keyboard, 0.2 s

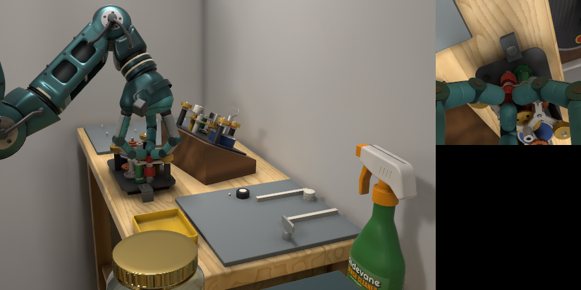R -125 314 844, 0 100 0, -88 0 48, 11, tips 0 -14 136, 12 7 136, -12 7 136. Base. Camera 379, 0 32 95, 100 -1 0

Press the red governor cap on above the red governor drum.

> r1 x11
